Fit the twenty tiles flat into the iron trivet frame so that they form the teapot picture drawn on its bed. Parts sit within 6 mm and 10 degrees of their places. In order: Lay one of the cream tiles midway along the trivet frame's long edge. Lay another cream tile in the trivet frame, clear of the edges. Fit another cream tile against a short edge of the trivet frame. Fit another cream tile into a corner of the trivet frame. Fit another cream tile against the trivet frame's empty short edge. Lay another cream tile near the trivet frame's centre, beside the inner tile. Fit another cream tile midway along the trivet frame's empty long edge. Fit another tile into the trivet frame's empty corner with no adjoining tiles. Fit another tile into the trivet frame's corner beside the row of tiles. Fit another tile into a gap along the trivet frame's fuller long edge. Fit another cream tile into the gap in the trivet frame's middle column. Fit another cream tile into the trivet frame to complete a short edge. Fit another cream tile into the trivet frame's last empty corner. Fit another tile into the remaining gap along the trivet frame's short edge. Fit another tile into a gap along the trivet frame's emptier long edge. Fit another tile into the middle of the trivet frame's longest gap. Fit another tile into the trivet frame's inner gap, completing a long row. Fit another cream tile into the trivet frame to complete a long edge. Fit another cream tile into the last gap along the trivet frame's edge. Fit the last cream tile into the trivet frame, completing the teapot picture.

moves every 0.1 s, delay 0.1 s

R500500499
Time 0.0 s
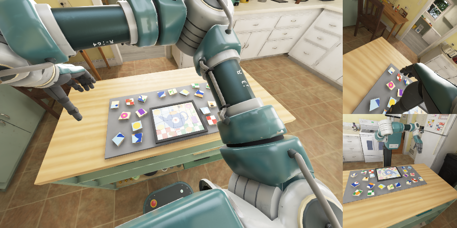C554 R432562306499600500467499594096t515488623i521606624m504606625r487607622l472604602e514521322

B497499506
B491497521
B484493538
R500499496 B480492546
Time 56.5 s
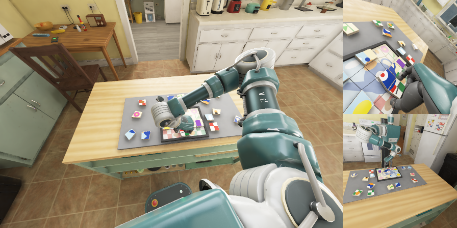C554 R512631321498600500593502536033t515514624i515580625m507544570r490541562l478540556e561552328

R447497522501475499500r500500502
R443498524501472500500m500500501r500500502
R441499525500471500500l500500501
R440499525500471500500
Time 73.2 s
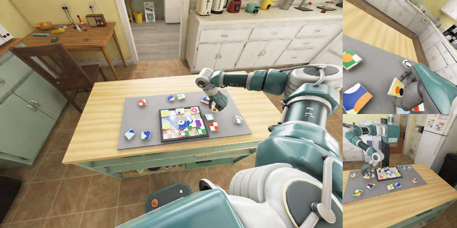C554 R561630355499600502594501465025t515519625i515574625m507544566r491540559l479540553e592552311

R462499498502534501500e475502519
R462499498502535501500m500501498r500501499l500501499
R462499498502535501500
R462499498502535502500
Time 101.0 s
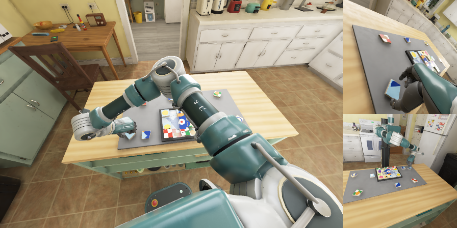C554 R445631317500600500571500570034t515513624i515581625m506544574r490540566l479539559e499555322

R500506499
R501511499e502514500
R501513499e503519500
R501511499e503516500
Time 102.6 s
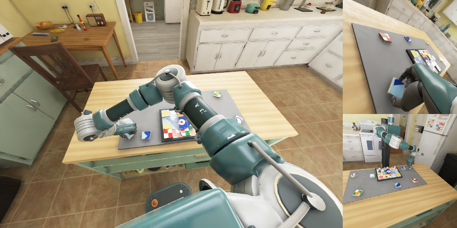C554 R445633317500600500572500570026t515518624i515575625m506544570r490540562l479539556e501562323

R532490514500512502500i501492499m500500497r500500497l500500498e524470512
R541494518499515502500m500500497l500500498
R547498521499518502500m500500497r500501497l500501498
R549499522499519502500
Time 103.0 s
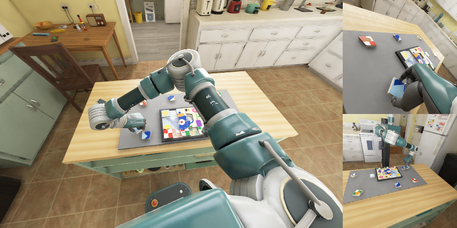C554 R459630324497600500583503556026t515518624i515575625m506544566r490540559l479540553e510553327

R550500522499519502500m500501497r500501498l500501498
R549499521499518502500
R547500520499518501500e537475502
R542500518499516501500r500501499l500501499
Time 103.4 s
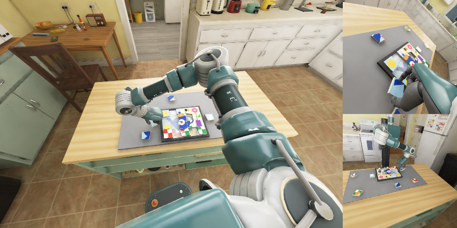C554 R479630332493600500594507532027t515518624i515575625m506545563r490541557l478541551e530552331

R532499514499513501500
R523502509499509501500
R512501505499505500500r499502499
R504500501
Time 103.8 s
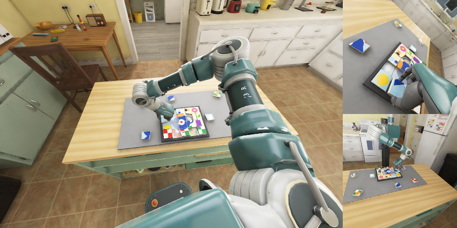C554 R491630338491600499598509516027t515518624i515575625m506545563r490542556l478542551e542546331

hold
hold
R499500498501500500500
R500502498502500500500
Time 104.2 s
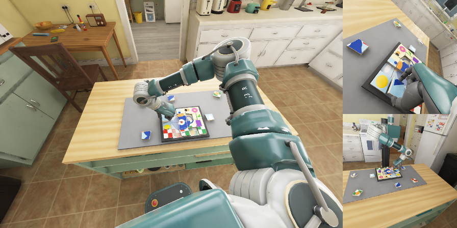C554 R492630338491600499599509515027t515518624i515575625m506545563r490543556l478542550e543546331

R500504498
R500505499
R499506499
R499506499
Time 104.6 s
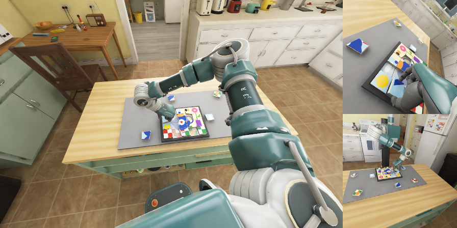C554 R492632338491600500599508515027t515518624i515575625m506545563r490543556l478542550e543547331

R499506499
R500505499
R500504498
hold
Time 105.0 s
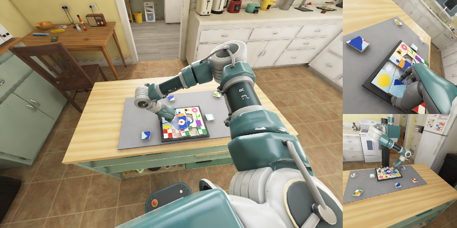C554 R492635338491600500599508515027t515518624i515575625m506545563r490543556l478542550e542549331

hold
Rt500508499
Rt500504500i501496500
Rt500499500i500501500
hold
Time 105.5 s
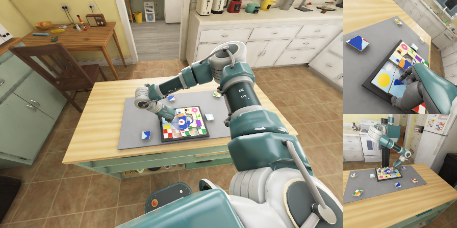C554 R492635338491600500599508515027t515518625i515576625m506545563r490543556l478542550e542549331

Rt500498500i500502500
Rt500498500i500502500
hold
Rm500499504r500498504l500499503
Rm500498507r500499503
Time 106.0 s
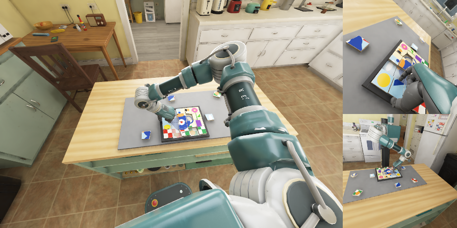C554 R492635338491600500599508515031t515515625i515578625m506545563r490543556l478542550e542549331

R499495499m500498507r500498507l501498506
R499489499m500500506r500500504l501499503
R495485503501495500500t500497500i500503500m500501504r500500504l501498503
R489487508501488500500m500501503r500500502l501499503
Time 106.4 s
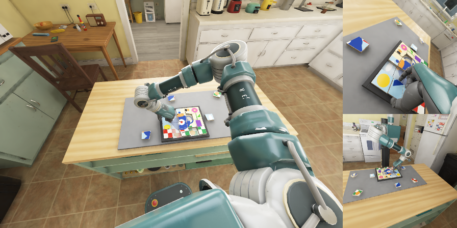C554 R492633338491600500598509515030t515515625i515578625m506543571r490541562l478540556e542548331

R480491515502479499500r500500502
R473495522502472498500m500500501r500500502
R468498526502467498500l500500501
R466499528503465498500r500499501
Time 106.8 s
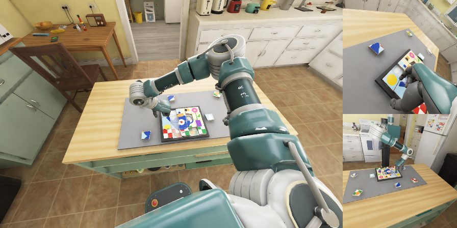C554 R485629344492600500591507540035t514512625i515581625m506544574r490541564l479539559e538545331

R466499529503463498500
R465499529502463498500r500499501
R465499529502463498500e489494498
R465499529502462499500
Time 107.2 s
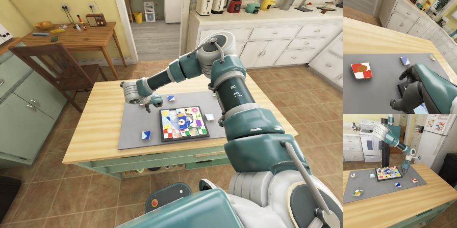C554 R471629356496600499560503580035t514512625i515581625m506543574r490541566l478539559e531543331

R466501528502463499500
R468502527501466499500
R474506522501472499500
R480508516501479500500
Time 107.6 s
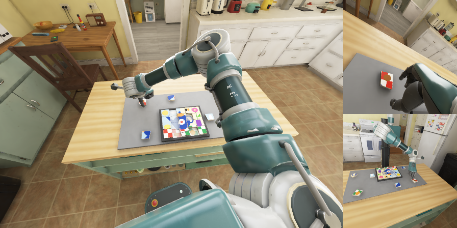C554 R458629368499600500514501599035t514512625i515581625m506543574r490540566l478539559e528542330

R488507508500487500500
R495503503
hold
hold
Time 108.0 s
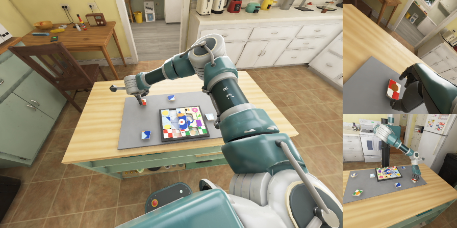C554 R452631373500600499493501600035t514512625i515581625m506543574r490540566l479539559e526545330

R500501499
R500505499501500500500
R500510498
R500513498
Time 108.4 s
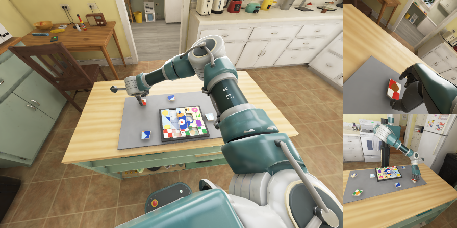C554 R452633373499600500493500600035t514512625i515581625m506543574r490540566l478539559e526545330

R500512498t500503500i500497500
Rt500508500i500492500
R499502498t500502500i500498500
Rt501506499i501494499m500500499r500500499l500501499
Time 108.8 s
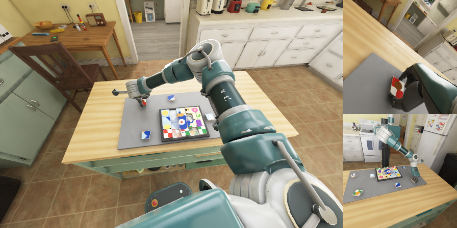C554 R452637372499600500493500600029t514516625i515577625m506543574r490540566l479539559e526548330

Rt501508499i501492499m500500497r500500497l501500497
Rt501509499l501501497
R500498499i500492499m500500497r500500497
R500490499t501509499i501491499m500500497r500500497l501501498
R500483499500501500500m500500497l500500498
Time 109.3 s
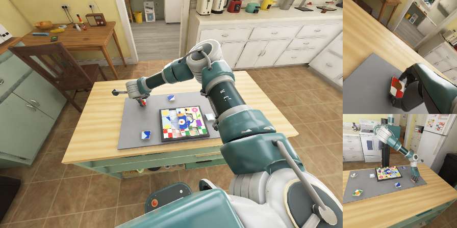C554 R452637372499600500493500600027t515517624i515576625m506544571r490540563l479540556e525548330

R504480495500508500500t500509499m500500497r500500497l500500498
R509484489500516500500
R514490483499524500500m500500497r500501497l500501498
R517495480499531499500
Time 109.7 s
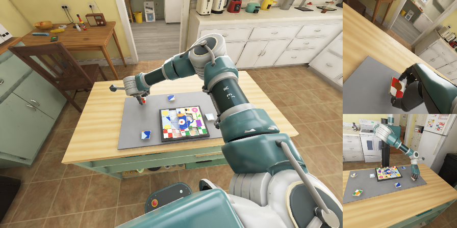C554 R454630371499600500504500600027t515517624i516575625m506544567r490540560l479540554e526544330

R519497477499536499500t501509499m500500497r500501498l500501498
R520499476499538499500
R522499475499538499500i500492499m500501498r500501498l500501499e490502499
R522500475499538499500e493503499
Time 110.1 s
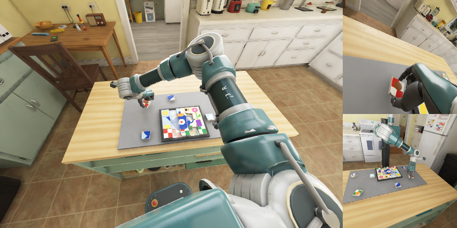C554 R462629362499600499549501587027t515517624i516575625m506544564r490541558l478541552e524544330

R522500475499539499500e496507500
R522501475498539498500
R522499476498539498500
R522500476498539498500
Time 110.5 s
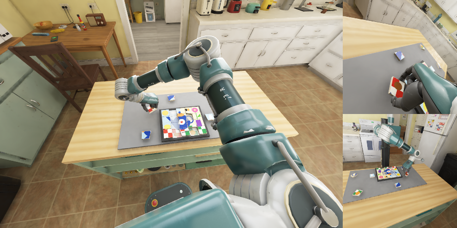C554 R471629353499600498587501550027t515518624i515576625m506545563r490542556l478542551e523546330

R522500476499539498500
R522500476499539498500e511499501
R521500476499538499500e515496501
R521499476499539499500e520499502
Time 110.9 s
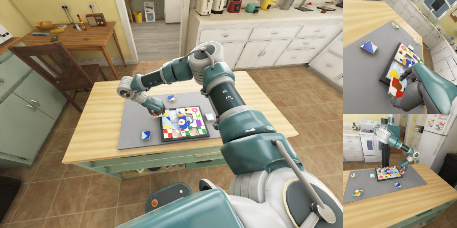C554 R479629345500600497600500504027t515518624i515576625m506545563r490542556l478542551e527548330

R522500476498539498500
R523500476498539498500
R522501476498538498500
R522499476499538498500
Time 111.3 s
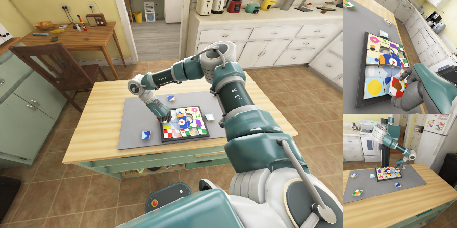C554 R489630334500600495584498446027t515518624i515576625m506545563r490542556l478542551e537549331

R522499476499538497500
R522500476499538497500
R520500478499536497500
R519501480499533498500
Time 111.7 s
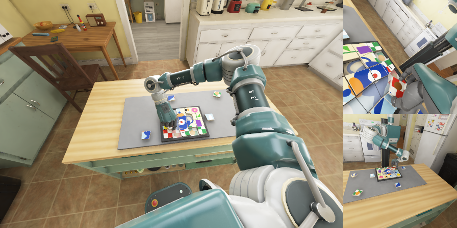C554 R498629325500600494545495411027t515518624i515576625m506545563r490542556l478542551e554551330

R515501484499526498500
R511501488499519499500
R504501493499510499500
hold
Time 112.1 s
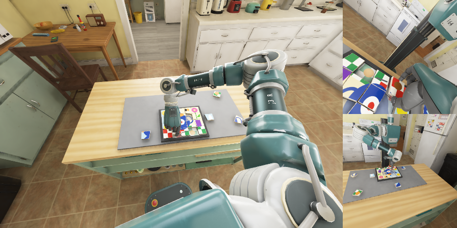C554 R504630318500600493508493401027t515518624i515576625m506545563r490542556l478542551e568552325

R499500499500500500500
hold
hold
R499501499501499499500
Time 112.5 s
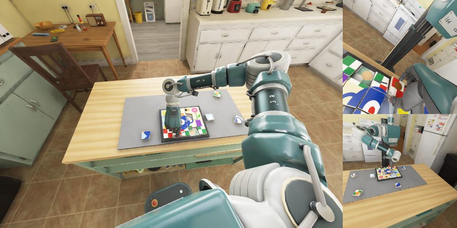C554 R505630317500600492504492400027t515518624i515576625m506545563r490542556l478542551e570552325

R499503499501499498500
R498505499501499498500
R499505499
R500505499t499509499i501491499r500501499
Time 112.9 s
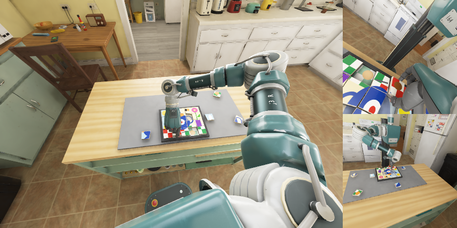C554 R505631318502600493505493400027t515518624i515576625m506545563r490542556l478542551e568552325

R500506499
R500506498
R499505498
hold
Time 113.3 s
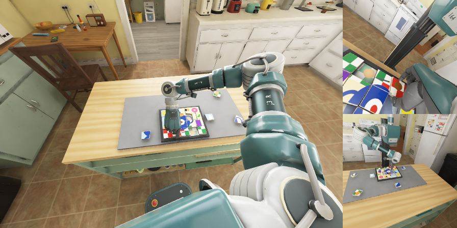C554 R505634318502600493505493400027t514518624i515575625m506545563r490543556l478542551e568553326

R499501499
hold
hold
R500499499500501500500t502509499
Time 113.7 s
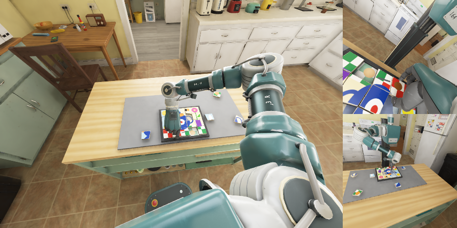C554 R505635317502600493505493400027t514518624i515576625m506545563r490543556l478542551e567554326

R500499499500503500500t501506499i501493499
Rt500502500i500498500
Rt499500500i500501500
Rt500499500i500502500
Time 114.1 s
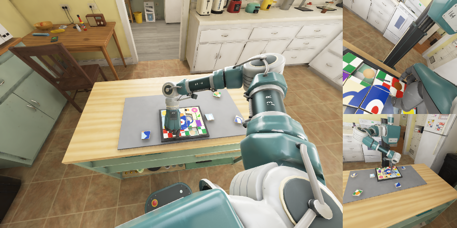C554 R505635318502600493503493400028t514517625i515576626m506545563r490543556l478542551e568554325

Rt500498500i500502500
Rt500497500i500502500
hold
Rt501499500m500499505r500498504l501498502
R499499499m500498507r500499503l500499503
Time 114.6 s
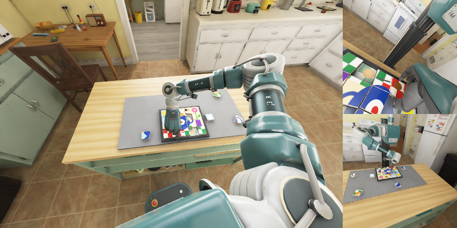C554 R505635318502600493503493400032t514514625i515579626m506545563r490543556l478542551e568554325

R499493499m500499509r500498507l501498505
R498487499500499500500t501499500i500502500m500500506r500499504l500499504
R493486498501492500500m500501504
R485489497501484501500r500500502l500500502
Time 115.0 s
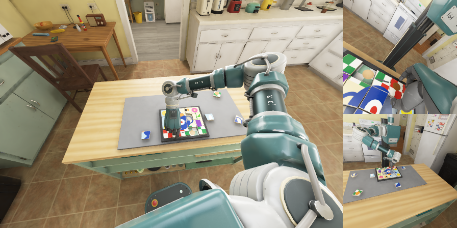C554 R505632318502600493503493400032t515514625i515579626m506543572r490540562l479540556e569553325

R476493497501475502500
R471496498501469502500m500500501r500500502l501500502
R467499497501464502500r500500502
R465499496501462502500r500500502
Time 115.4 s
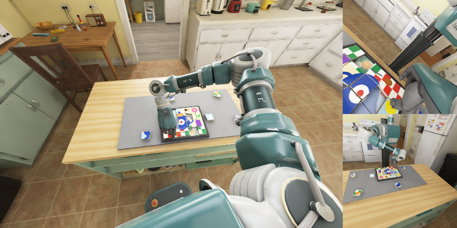C554 R497629317501600495534495406034t515513625i515581626m506544574r490540564l478539558e556552329

R465500496501461502500l500500501
R465499496501462502500
R465500496502462502500
R466500496502462502500
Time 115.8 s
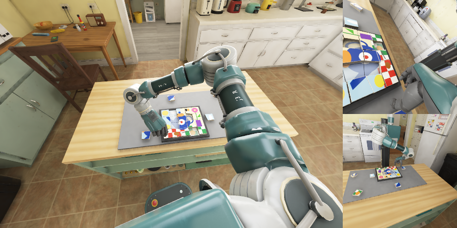C554 R483629316501600497578497438034t515513625i515581626m506544574r490540566l479539559e534552331

R467501497502463501500e456496493
R470503497502467501500e461495491
R476507497502474501500
R484509497501481501500
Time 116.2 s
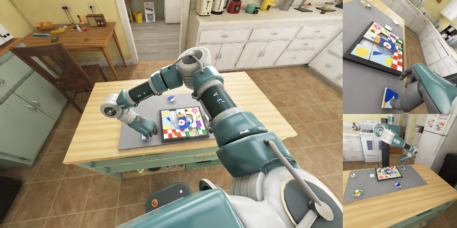C554 R470631316500600499599500484034t515513625i515581626m506544574r490540566l479539560e516551329

R492504499501490500500
R497502499
R499500499500500500500
hold
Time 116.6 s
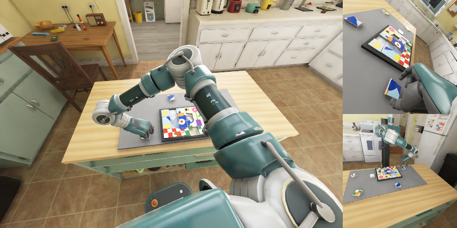C554 R466631315500600501600500502034t515513625i515581626m506544574r490540566l479539560e510550327

R500501499
R500505499
R501510499
R500512499
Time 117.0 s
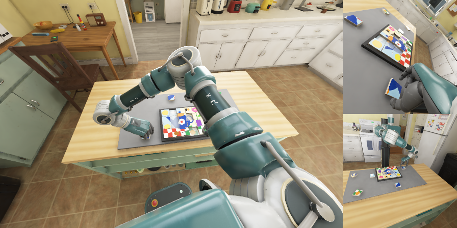C554 R465633315500600500600500502034t515513625i515581626m506544574r490540566l479539560e510551327

R500511499t500503500i500497500
R500507499t500508500i500492500
Rt500501500i500498500
Rt500506499i501494499m500500499r500500499l500500499
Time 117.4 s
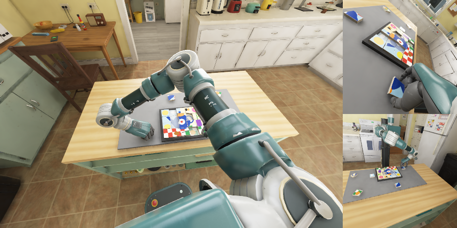C554 R466637315500600500600500502027t515517625i515576626m506544574r490540566l479539560e510553327

Rt500509498i501491498m500500497r500500497l500500497
Ri501491499l501500497
R499498499m500500497r500500497
R499491499m500500497r500500497l501501498
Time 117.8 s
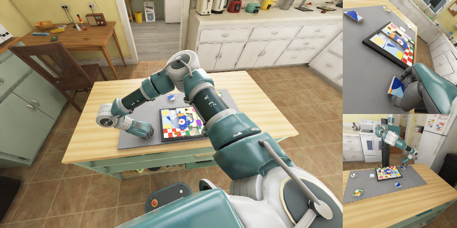C554 R466637316500600500600500502024t515520624i515574625m506544572r491540563l479539557e510553327

R501483500500501500500m500500497l500500498
R507481503500507500500m500500497r500500497l500500498
R513485508500515500500m500500497r499500497l500500498
R521490514500524500500
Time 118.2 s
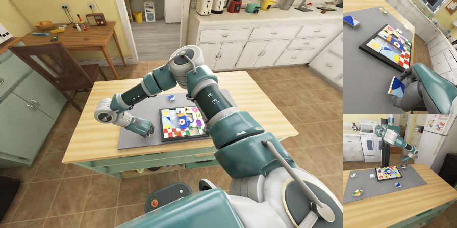C554 R467631317500600500600500495024t515520624i515574625m506544568r491540560l479540555e512550328

R527495518500529500500m500500497r500501498l500501498
R531498520500533500500
R532500520500535500500
R532500521500536500500t501507500m500501498r499501499l500501499
